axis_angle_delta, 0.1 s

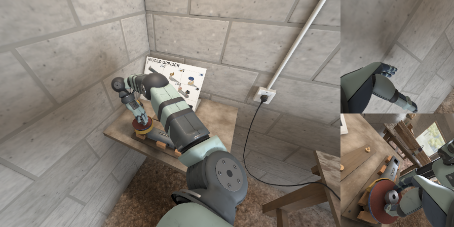R 474 -383 121, 0 0 -100, -99 16 0, 42, tips 12 12 104, 20 67 106, 5 67 105, -8 34 55. L 519 132 254, 5 4 -100, -100 -2 -5, 81, tips 13 11 103, 18 -89 104, 3 -90 105, -10 -90 102. Base. Head -58 45. Camera 99 -70 629, 38 -60 -70, -84 -54 0

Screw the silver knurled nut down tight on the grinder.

right position: -0.1 -0.1 0.0; gripper: 4.1; thumb: 0.1 0.0 0.0; index: 0.0 0.0 0.0; middle: 0.0 0.1 0.0; ring: 0.0 0.0 0.0
left position: 0.0 0.0 0.0; rotation: -0.38 -0.93 0.00 0.1
base: 0.0 0.0 0.0
